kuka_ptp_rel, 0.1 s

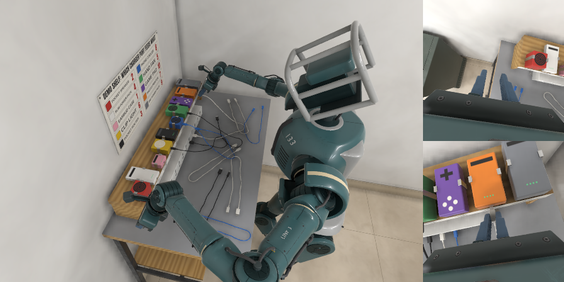R joints 39 56 -22 63 62 -64 -11, 580 -559 142, 54 -2 -84, -2 -100 1, 12. L joints 122 63 -123 108 -101 59 -132, 534 323 279, 52 0 -86, 0 -100 0, 30. Torso joints 426. Base. Camera 218 692 1060, 17 -69 -71, -97 -23 -1

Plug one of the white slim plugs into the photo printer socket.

R: PTP_REL {A1 0.75, A2 -0.53, A3 -0.25, A4 -0.88, A5 -0.31, A6 -0.03, A7 -0.36}
R: GRIP(0.1)
L: PTP_REL {A1 -0.03, A2 -0.03, A3 0.00, A4 -0.05, A5 0.02, A6 -0.03, A7 -0.02}
